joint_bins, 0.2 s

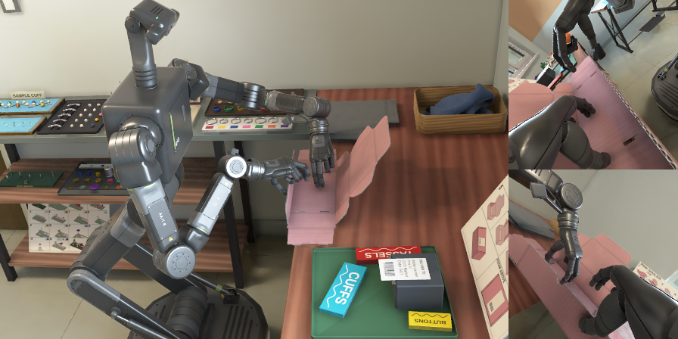R joints 14 12 -46 130 -12 -67 28, 402 24 79, 45 20 -87, 79 37 49, 59, tips 15 8 124, 24 82 125, 7 83 125, -10 40 66, -21 39 59. L joints 47 43 -48 95 85 -71 -55, 464 163 17, 9 -1 -100, -4 100 -1, 76, tips 16 -1 124, 23 -92 126, 6 -92 125, -10 -40 66, -21 -39 59. Torso joints 270. Base. Camera 616 -1488 1083, -18 83 -52, 98 16 -10

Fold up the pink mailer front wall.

140 127 133 113 142 128 127 111 128 129 128 128 128 128 128 128 128 128 128 128 128 128 128 128 128 128 128 128 128 128 198 128 128 128 129 128 128 128 128 128 128 128 128 128 128 128 128 128 128 128
